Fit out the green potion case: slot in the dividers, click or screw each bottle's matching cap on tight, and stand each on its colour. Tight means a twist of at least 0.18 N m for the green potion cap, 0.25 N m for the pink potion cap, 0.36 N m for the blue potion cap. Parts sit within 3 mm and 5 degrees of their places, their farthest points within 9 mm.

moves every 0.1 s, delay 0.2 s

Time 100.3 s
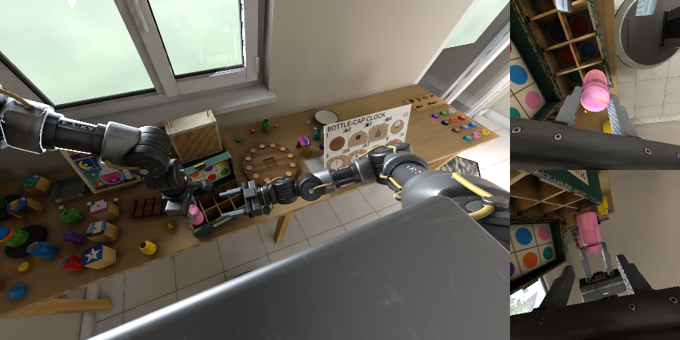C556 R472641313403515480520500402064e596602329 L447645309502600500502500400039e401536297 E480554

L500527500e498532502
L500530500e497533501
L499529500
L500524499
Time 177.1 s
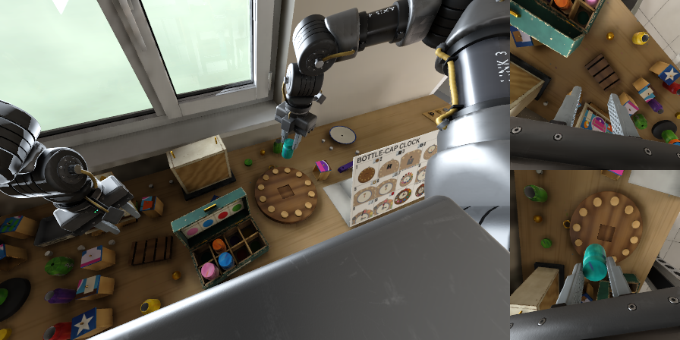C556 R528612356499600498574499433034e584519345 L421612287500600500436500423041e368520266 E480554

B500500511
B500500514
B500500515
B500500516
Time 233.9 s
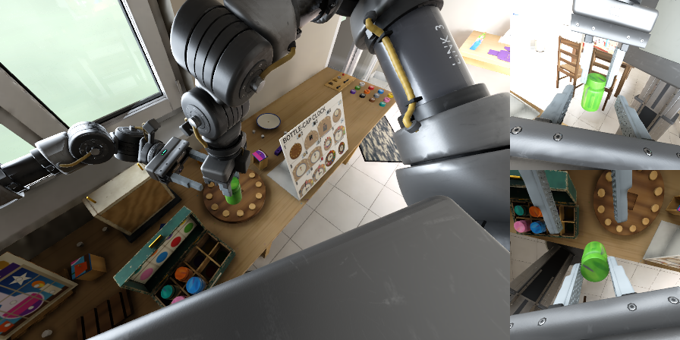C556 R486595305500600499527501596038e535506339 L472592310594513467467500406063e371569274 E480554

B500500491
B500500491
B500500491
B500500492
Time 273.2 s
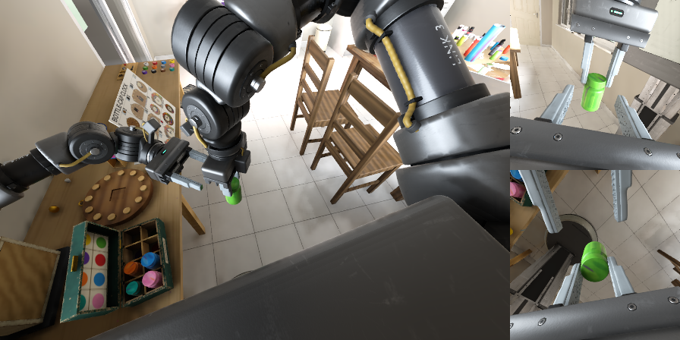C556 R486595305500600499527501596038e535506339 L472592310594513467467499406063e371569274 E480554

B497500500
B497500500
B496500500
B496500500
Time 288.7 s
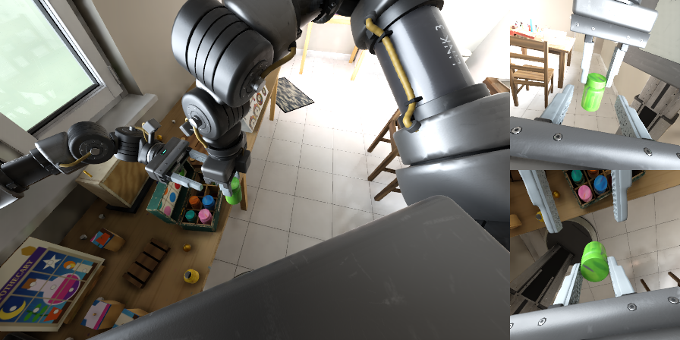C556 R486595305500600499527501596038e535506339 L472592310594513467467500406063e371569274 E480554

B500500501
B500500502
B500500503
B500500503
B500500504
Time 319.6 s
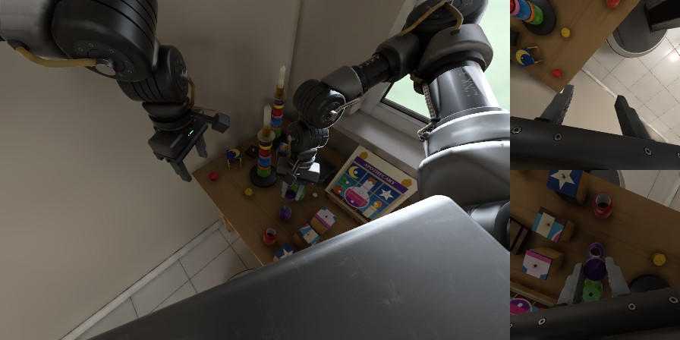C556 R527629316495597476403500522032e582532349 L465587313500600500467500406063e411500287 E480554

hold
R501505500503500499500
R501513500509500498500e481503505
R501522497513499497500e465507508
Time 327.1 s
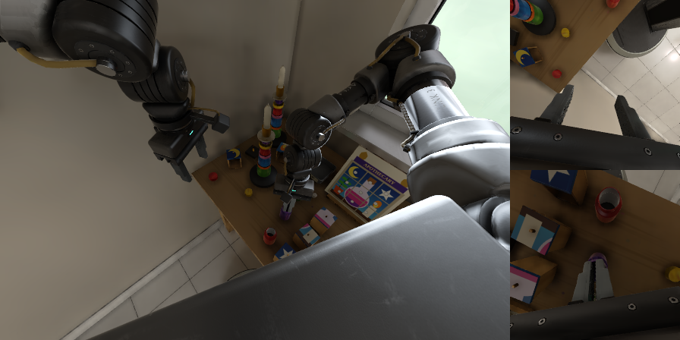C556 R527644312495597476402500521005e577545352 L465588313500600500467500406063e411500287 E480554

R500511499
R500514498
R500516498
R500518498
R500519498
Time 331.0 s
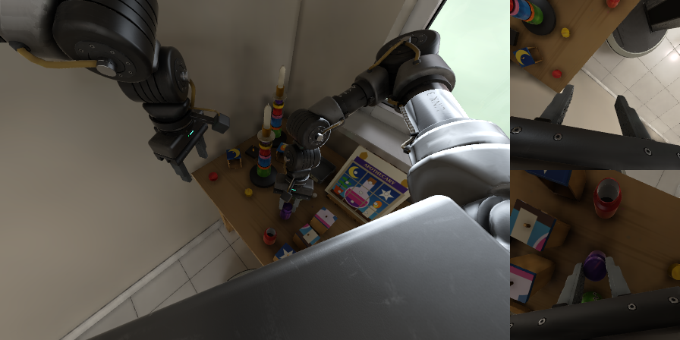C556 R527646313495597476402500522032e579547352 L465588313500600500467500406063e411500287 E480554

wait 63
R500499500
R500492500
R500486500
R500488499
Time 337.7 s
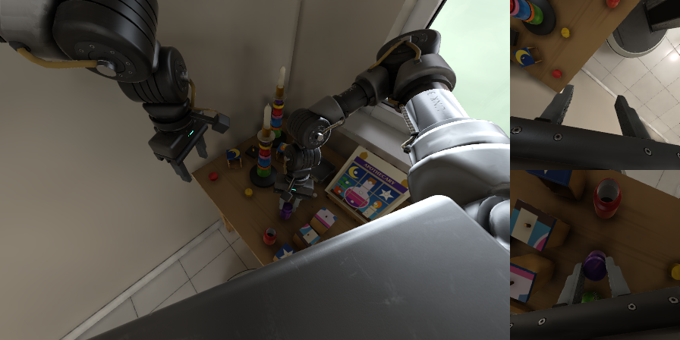C556 R527645313495597476402500522032e579546351 L465588313500600500467500406063e411500287 E480554

hold
hold
hold
hold
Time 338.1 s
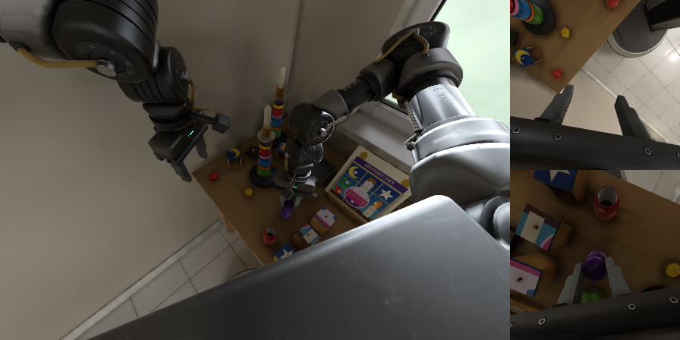C556 R527641313495597476402500522032e580543351 L465588313500600500467500406063e411500287 E480554

hold
R500500500
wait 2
R501492502 L501502501502497496500
R501482504e505482498 L502505502504493491500
R497471503500499500500e502473497 L503509503506489485500
R491464500500498500500e497467497 L504512503507486479500
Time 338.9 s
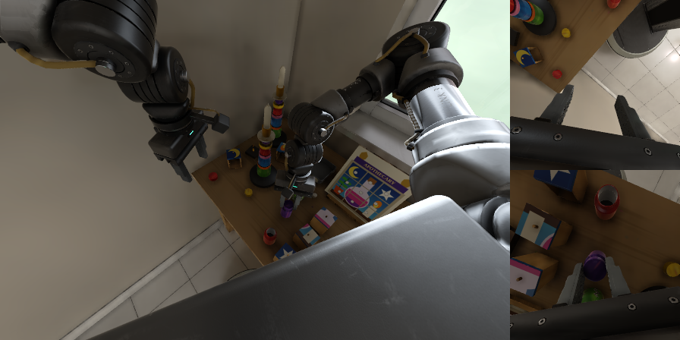C556 R528641314495597476402500522032e580543351 L465588313502600501468502405063e410501287 E480554

R480458495500497500500 L506515504507481472500
R470455492500496500500 L507516504507478466497
R461457493499495500500 L508518502505477461500
R456459497498495500500 L509517500503478458500
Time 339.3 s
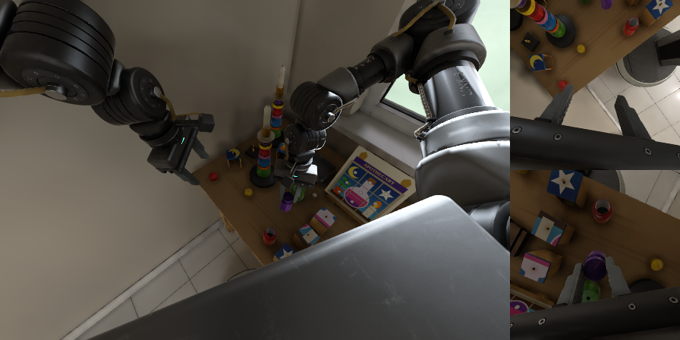C556 R523625313495597476402499519032e575527349 L467594315532594516495518402063e385519283 E480554

R453461502495495499500 L509517500500481456500
R453462505493495497500e458473492 L508515500498483456500e455600448
R453465509491495495500 L506514500496486457500e470593445
R455470513490495493500 L504512501496489459500e485582449
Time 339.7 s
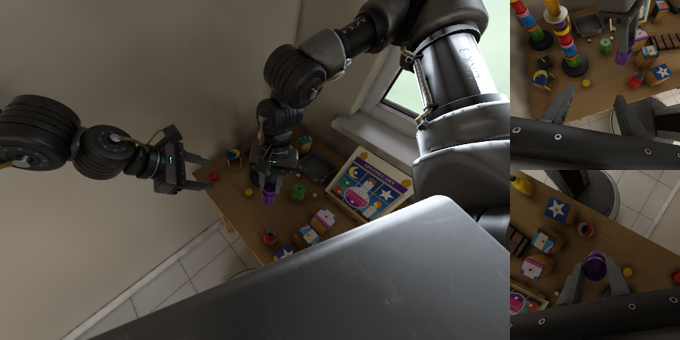C556 R508610312497596473401501513032e564518348 L471600315566568532530516406060e367547272 E480554

R460479518490496492500 L502511501496492464500e496569457
R466489520491497493500 L502510501496495470500
R476496517494498495500 L502507501498497479500
R485499513496498497500 L502504500499499486500
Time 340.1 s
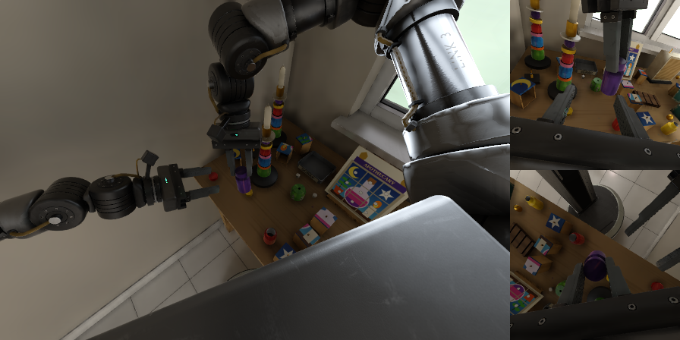C556 R489598317508592461401511505032e544510344 L473605315587526542546489412060e360579253 E480554

R493499507 L502501500499499493500
L501501499500500497500
hold
L500500500500500500500
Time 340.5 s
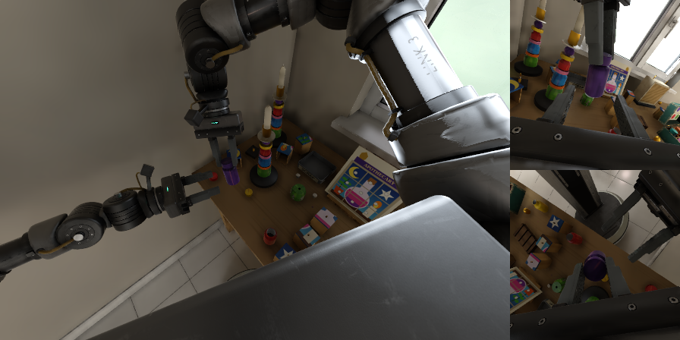C556 R482597322514588455401517502032e532510340 L473607315589508544545476414060e362590246 E480554

R500500500
hold
L505500502
L513500505
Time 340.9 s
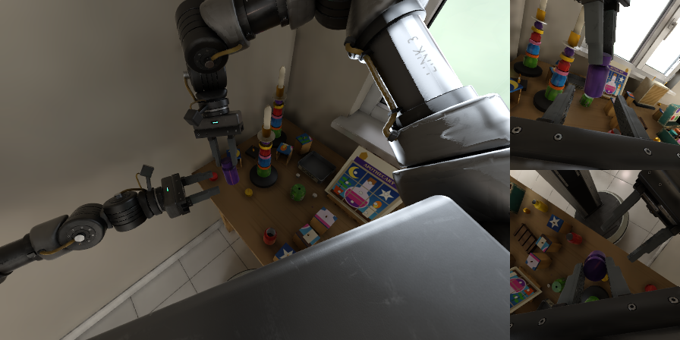C556 R482597322514588455401517502032e532510340 L473607315589507545545476414060e361590246 E480554

L522500509
L528501512
L527501513500500501500
L522501510
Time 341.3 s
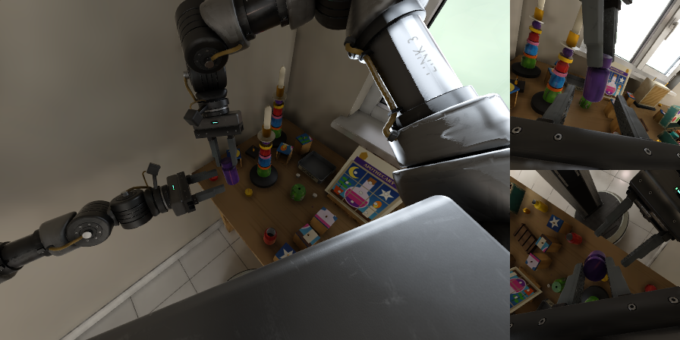C556 R482597322514588455401517502032e532510340 L477607317589507544545476414060e364592250 E480554

L516501508
L514501506
L510500504
L505500502
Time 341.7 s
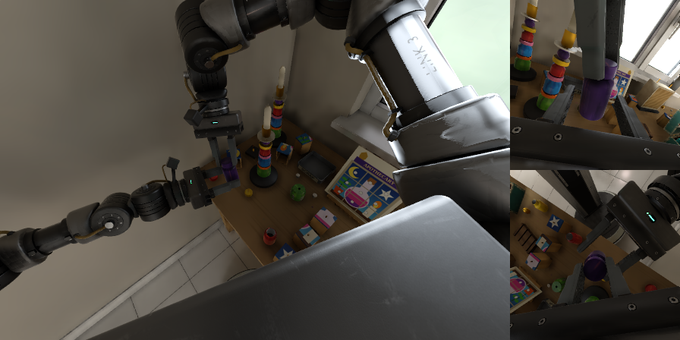C556 R482597322514588455401517502032e532510340 L487607322589508544545476414060e372596259 E480554

hold
hold
L500500500500500500460
L500500500500500500460
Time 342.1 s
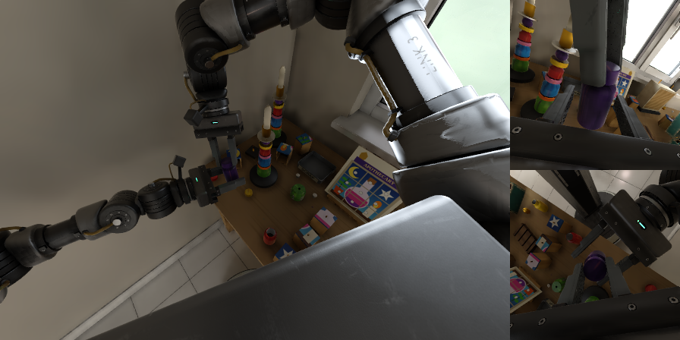C556 R482597322514588455401517502032e532510340 L489608323589508544545476414060e373596260 E480554

L501500500500500500460
L500500500500500500460
L500500499500500500460
L500500499500500500490
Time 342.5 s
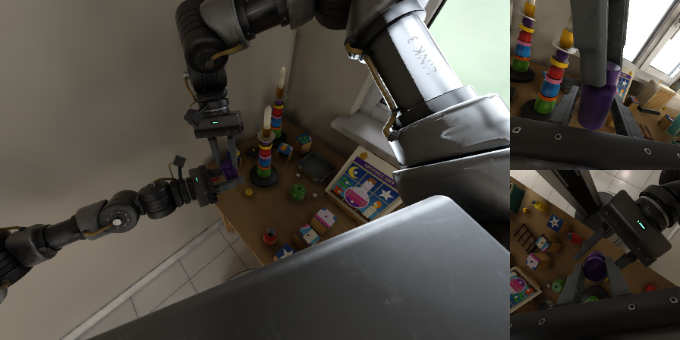C556 R482597322514588455401517502032e532510340 L489608323589508545545476414038e373596260 E480554

L501500499500500500490
L501499499500500500490
hold
hold
hold
L500500500
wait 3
R499495501
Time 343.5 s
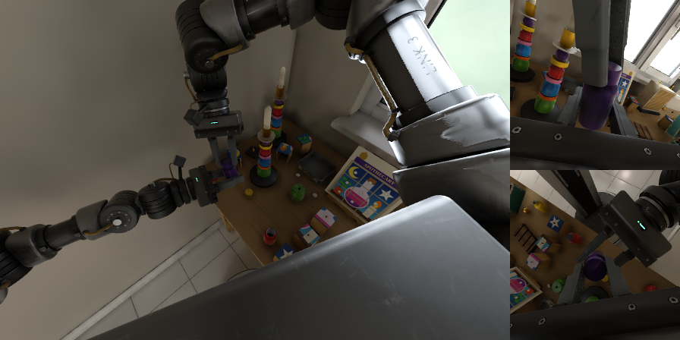C556 R482597322514588455401517502032e532510340 L489608323589508545545476414037e373596260 E480554

R499491502
R498489502
R498488502
R499493501 L500500499
hold
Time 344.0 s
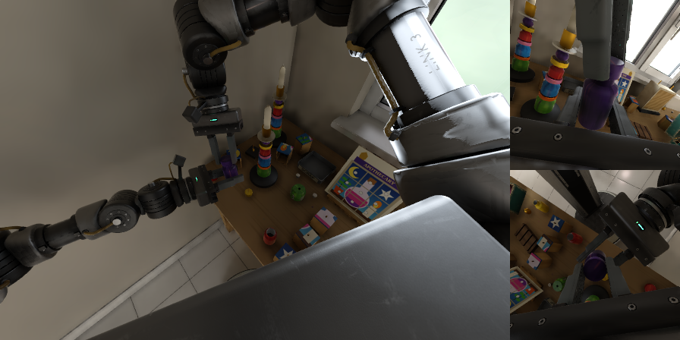C556 R481594323514588455401517502032e532509339 L489608323589508545545476414037e373596260 E480554

hold
hold
R498492502
R497483503
R496474504
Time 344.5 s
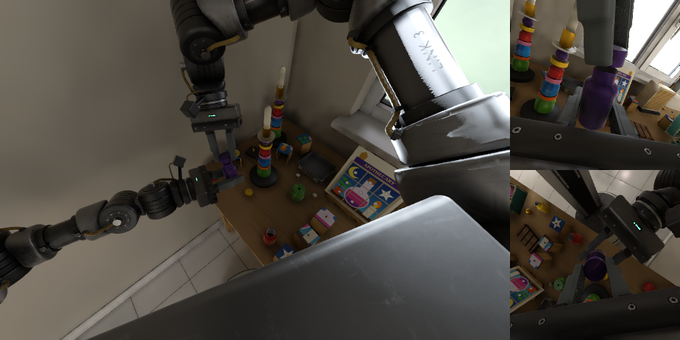C556 R481593323514588455401517502032e532508339 L489608323589508545545476414037e373596260 E480554

R496471505500500499500
R495474505
R496481503
R498490502
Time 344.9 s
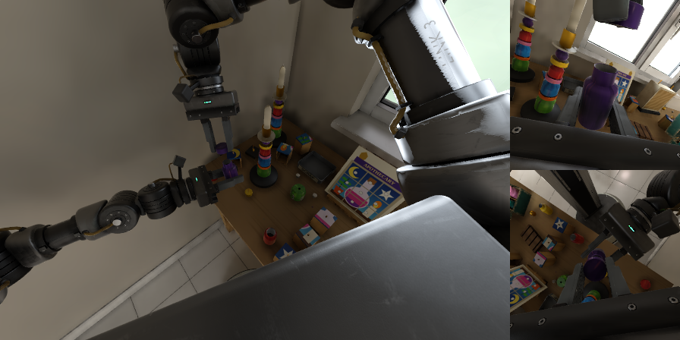C556 R480584325514588455401517502032e530502335 L489608323589508545545476414037e373596260 E480554

hold
hold
hold
hold
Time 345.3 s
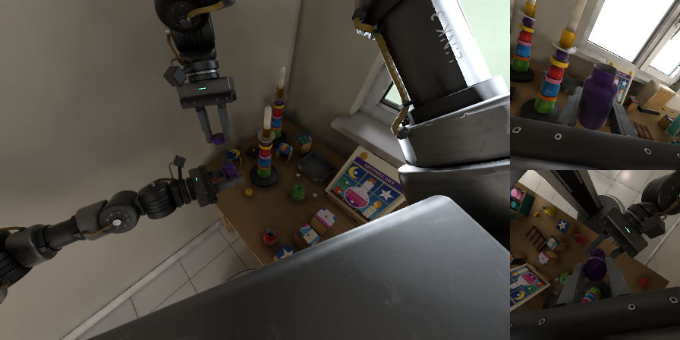C556 R478578326515588455402517502032e528498332 L489608323589508545545476414037e373596260 E480554

R502509497505499500500
R504518494511498500500
R505525491516497500500
R505526491518497500500
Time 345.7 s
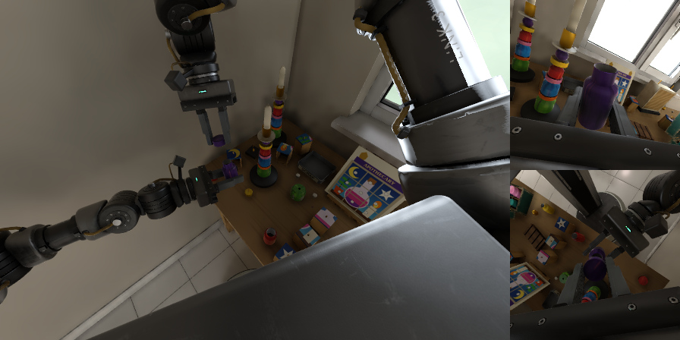C556 R479581325515590459402518502032e529499332 L489608323589508545545476414037e373596260 E480554

R504524492514498500500
R502518495507499500500
R502512498
R502508499
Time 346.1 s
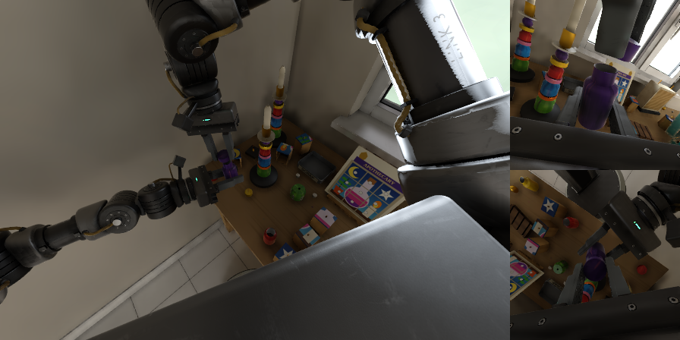C556 R481591322516597479401517502032e530501334 L489608323589508545545476414037e373596260 E480554

R501505499
R501503499
R500501501499500500500e501499500
R500501503498501501500e502500501
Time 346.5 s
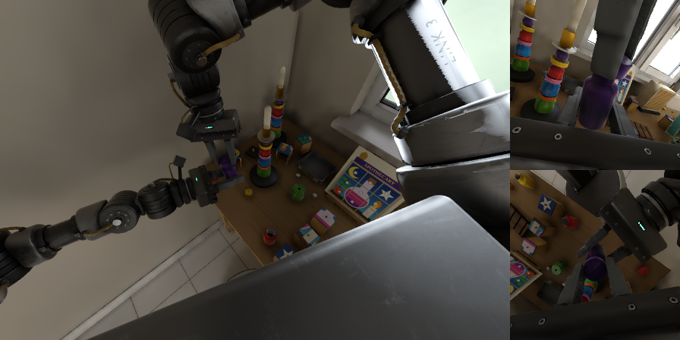C556 R481594321516597479401517502032e530503335 L489608323589508545545476414037e373596260 E480554

R500501504495501501500
R501502503492501501500
R501502502489502500500
R501502501487502500500
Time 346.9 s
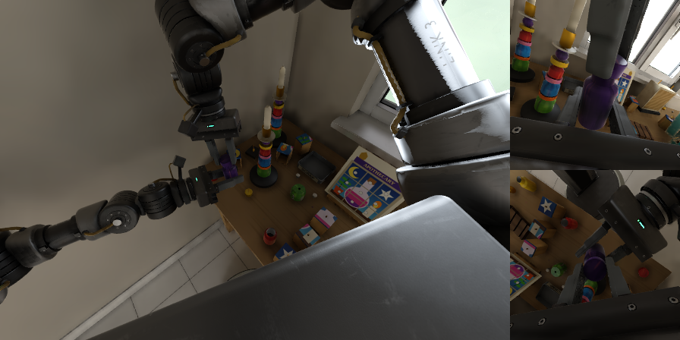C556 R481595322515596475401516502032e530503336 L489608323589508545545476414037e373596260 E480554

R500502500488502500500
R500502500490502501500
R500502499
R501502498
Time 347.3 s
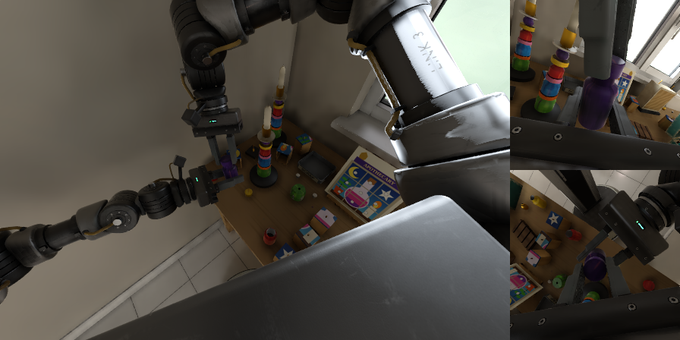C556 R481595322514589457401517502032e532509339 L489608323589508545545476414037e373596260 E480554

R501502498
R500502498500500500500
R500503499
R500504500
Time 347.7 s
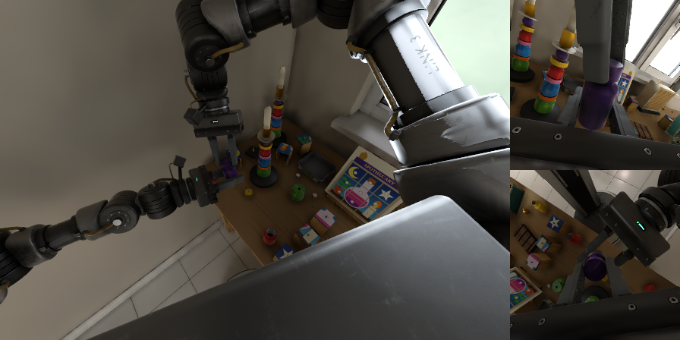C556 R482596322514589455401516502032e533510340 L489608323589508545545476414037e373596260 E480554

hold
hold
R501501499
hold
hold
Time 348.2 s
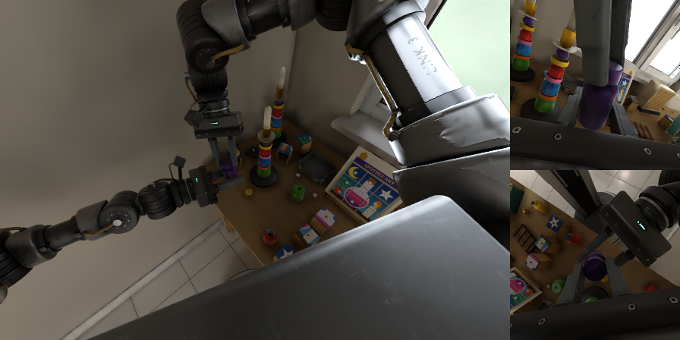C556 R482597322514588455401516502032e532511341 L489608323589508545545476414037e373597260 E480554

R501504499
R501508498
R502510497
R503512497
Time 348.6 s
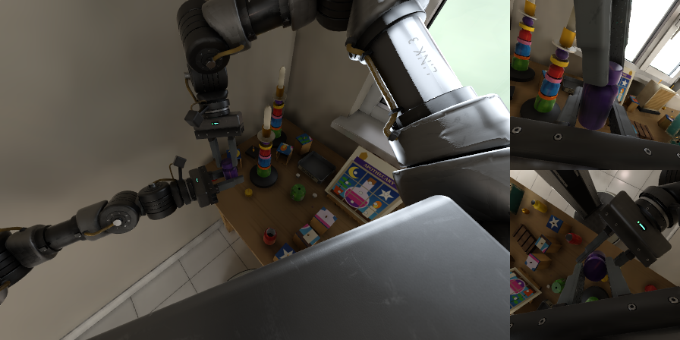C556 R482597322513588455401516502032e533511341 L489608323589508545545476414037e373597260 E480554

R503513496
R504514496
hold
R503511497
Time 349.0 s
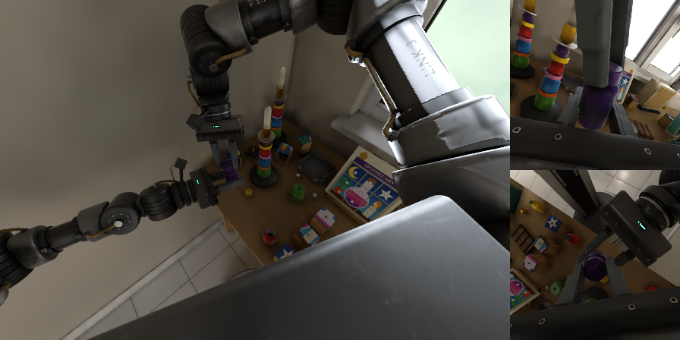C556 R482599321513588455401516503032e533512342 L489610323589509544545475414037e373597259 E480554

hold
hold
R502505498
R501500500
R500496501
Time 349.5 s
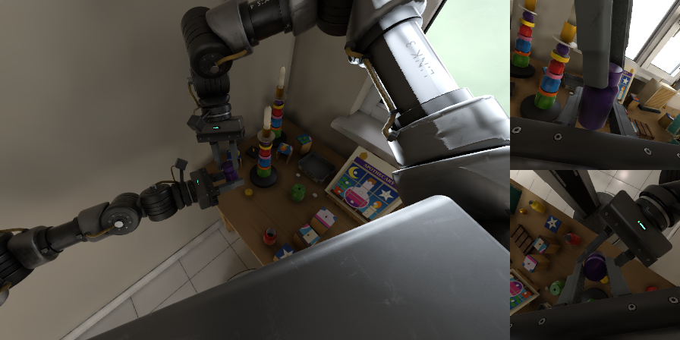C556 R482599321513588455401516503032e533513342 L489610323589509545545475414036e373597259 E480554

R499495501
hold
hold
hold
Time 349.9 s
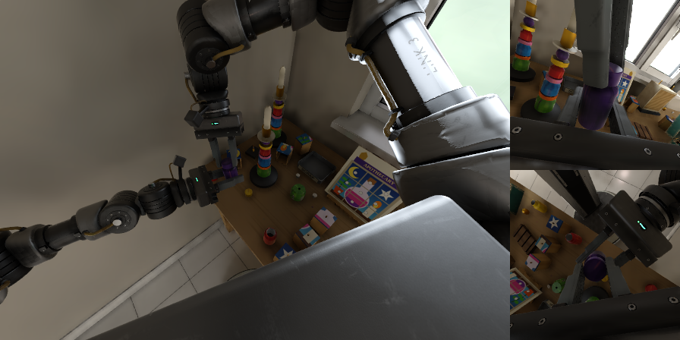C556 R482597322514589456401517503032e533511341 L489608323589508545546476414036e373596260 E480554

hold
R500496500
R499492501
R498489502
R498489502
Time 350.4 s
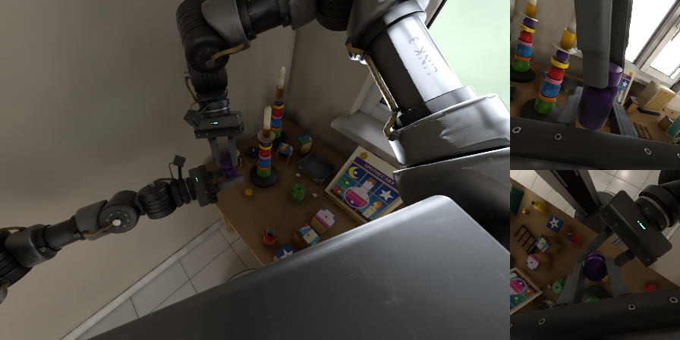C556 R482596322514589456401517503032e533511341 L489607323589508545546476414036e373596260 E480554

R498490502
hold
hold
hold
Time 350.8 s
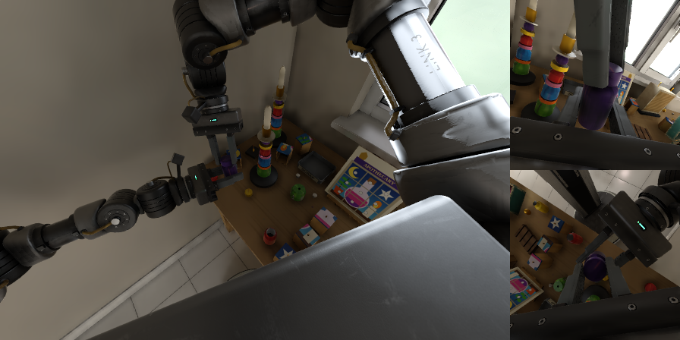C556 R481595322514589456401517503032e532510340 L489605324589507545546477414036e373596260 E480554

R499498501
R500502500
R501504500
R501505500
R501504500
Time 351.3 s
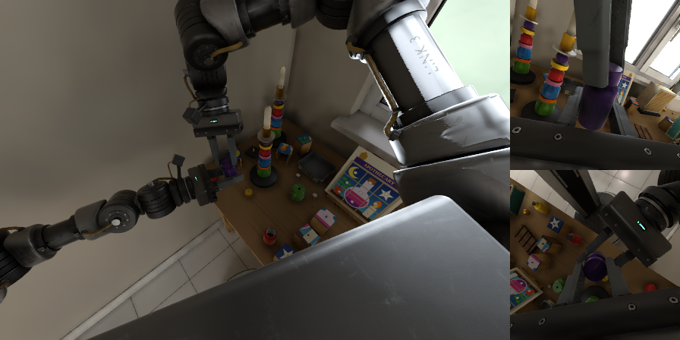C556 R482596322514588455401517503032e532510340 L489607324589507545546476414036e373596260 E480554

hold
hold
L501500499500501500521
hold
hold
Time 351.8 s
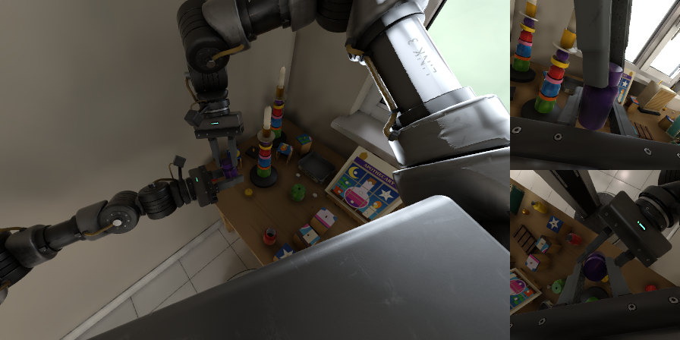C556 R482597322513588455401516503032e533512341 L489608323589508545546476414036e373597260 E480554

hold
R500500499
hold
L498500500
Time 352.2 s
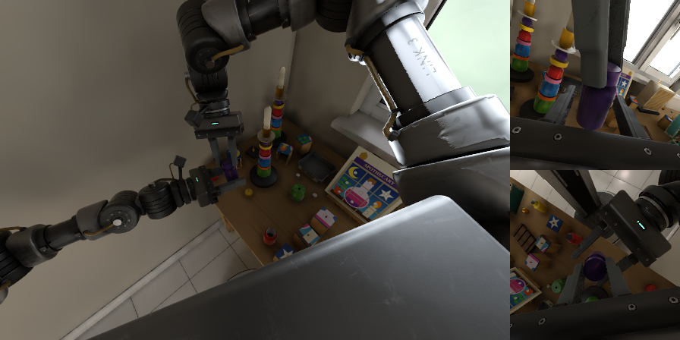C556 R482597322514588455401516502032e533511341 L489608323589508544545476414057e373596260 E480554

L493499497
L486498493e488493491
L477498489e481489484
L470498486
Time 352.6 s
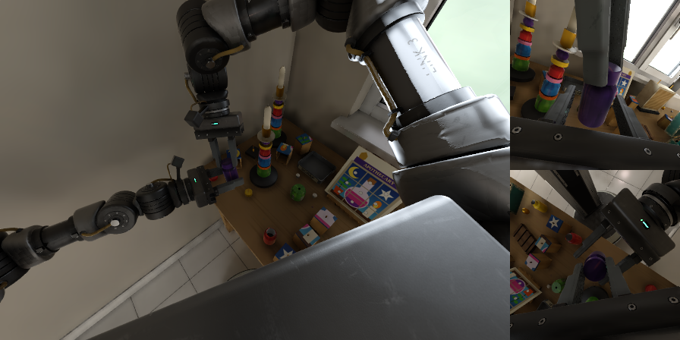C556 R482597322514588455401516502032e532511341 L487607322589508544545476414057e371595258 E480554

L468497484
R500500500500499500500 L470497485
R502499500499494502500 L477498489
R505499499498488506500 L484498493
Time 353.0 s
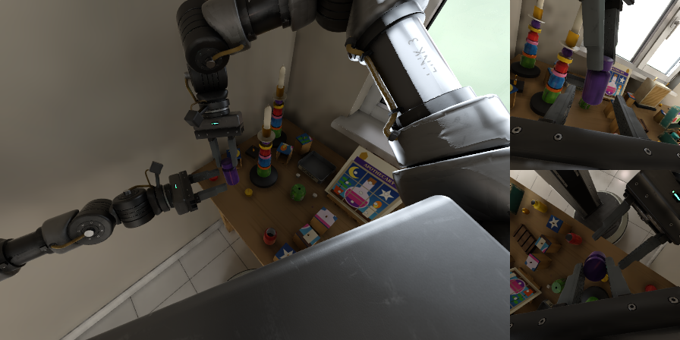C556 R482597322514588455401516502032e533511341 L476606317589508544545476414057e364591251 E480554

R508498498497480511500e508490498 L492499496
R511497497496473514500
R514496497495465518500
R516496496494459521500
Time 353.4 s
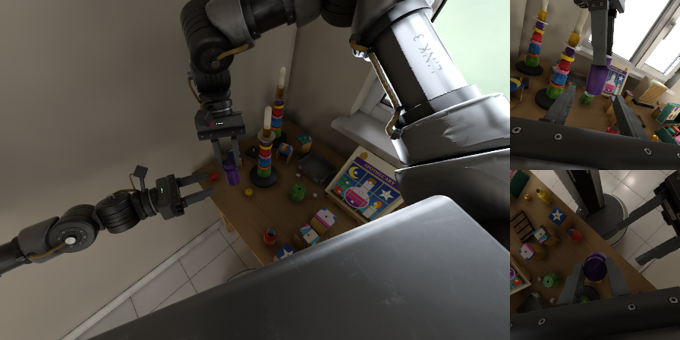C556 R484597321514588455402506481032e534510340 L470606314589508544545476414057e360589244 E480554

R517495496493456523500
R517495495493455523500
R517495495493455523500
R517496495494455523500
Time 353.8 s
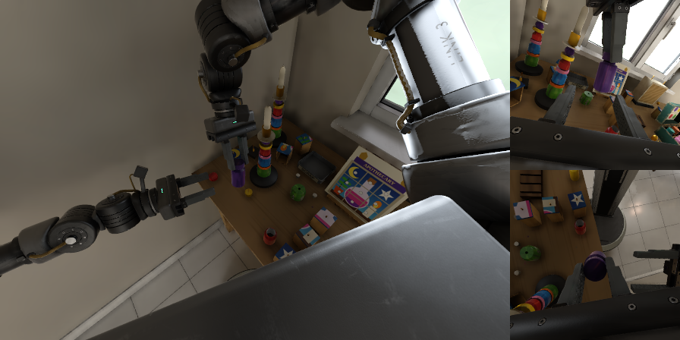C556 R490595320514588455430476432032e539504339 L470606314589508544545476414057e360589244 E480554

R517496496493455523500e512484492
R518495496493455523500e512484491
R517495496493455523500e515492497
R516496495494457522500e516497500
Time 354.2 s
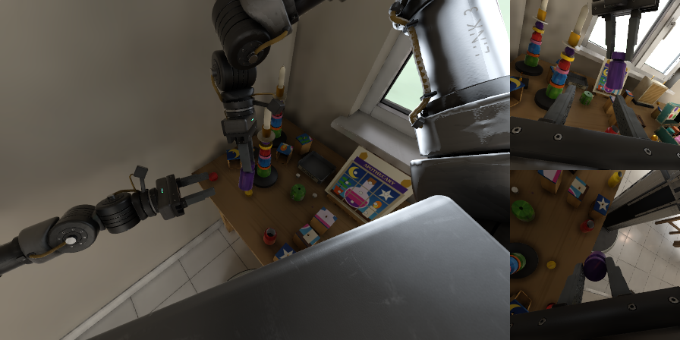C556 R497593318514588455494455411032e545499337 L470606314589508544545476414057e360589244 E480554

R514497497495462519500
R512497497496469515500e511498500
R508497498496478511500e511503503
R505498498497485507500e508504504
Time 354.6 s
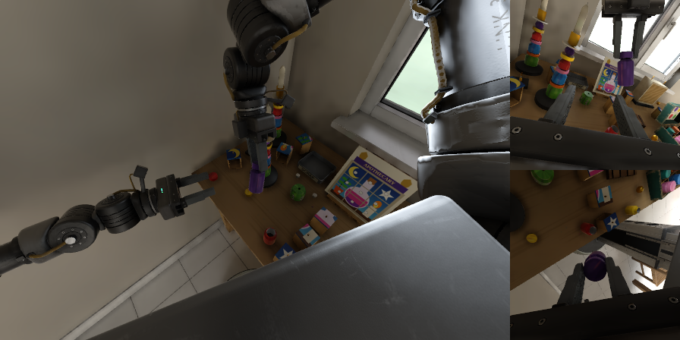C556 R503592317514588456554456428032e551496336 L470606314589508544545476414057e359589244 E480554

R503499499499492504500e503502501
hold
hold
hold
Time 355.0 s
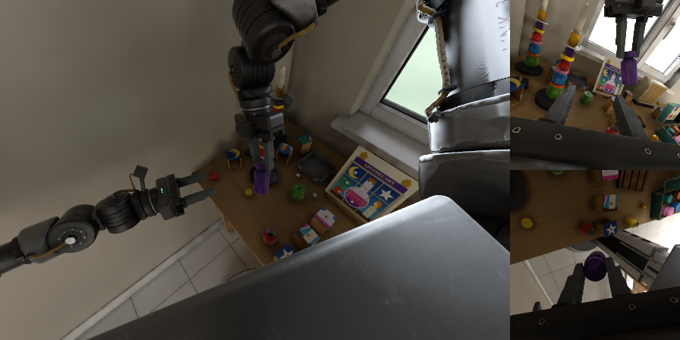C556 R505591316514588455570459441032e554496337 L470606314589508544545476414057e359589244 E480554

hold
hold
B499500498
R500500500 B497500496
B495500493
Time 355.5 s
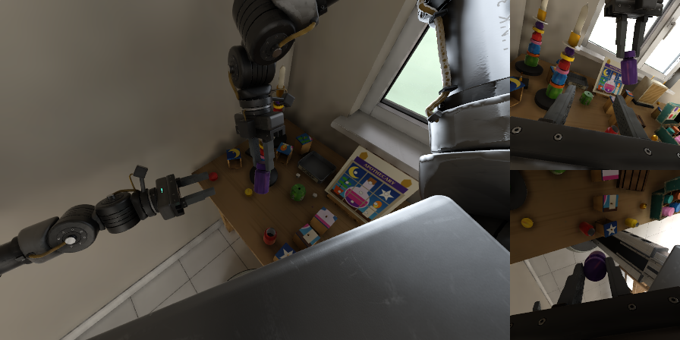C556 R505591316514588455570459441032e554496337 L470606314589508544545476414057e360589244 E480554

B494500491
B493500489
B491500488
B490500487
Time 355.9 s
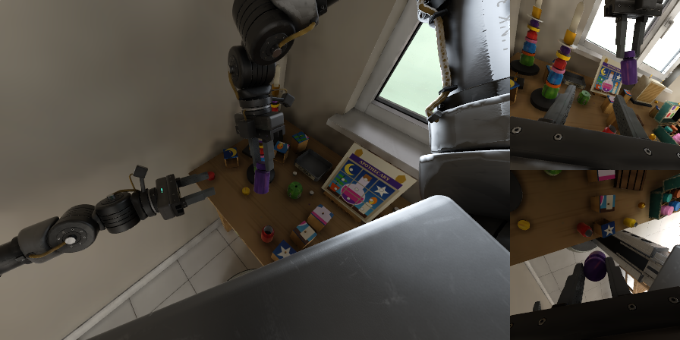C556 R505591316514588456570459441032e553496338 L470606314589508544545476414057e359589244 E480554

B490500486
B490500485
B490500486
B490500486
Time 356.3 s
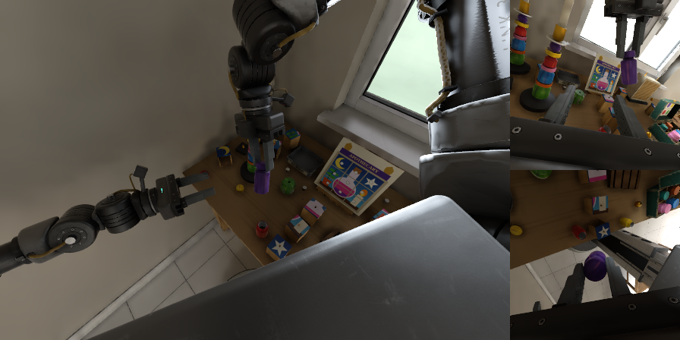C556 R505591316514588456570459441032e553496338 L470606314589508544545476414057e359589244 E480554

B491500487
B491500487
B492500489
B494500491
